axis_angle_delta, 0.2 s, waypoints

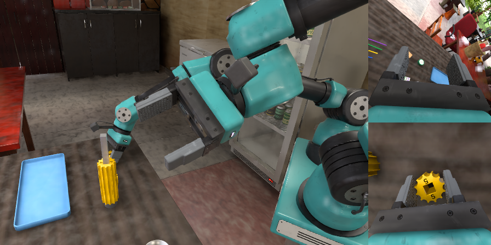R 757 222 29, 19 44 -88, 92 -39 0, 48. L 317 555 429, 54 78 -31, 79 -35 50, 72. Camera 156 800 602, 40 -79 -46, -88 -48 5

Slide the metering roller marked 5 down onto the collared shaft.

right position: 0.0 0.0 3.0; rotation: 0.48 -0.86 -0.17 0.2; gripper: 4.0
left position: 0.1 -0.1 0.1; rotation: -0.56 0.66 -0.51 0.4
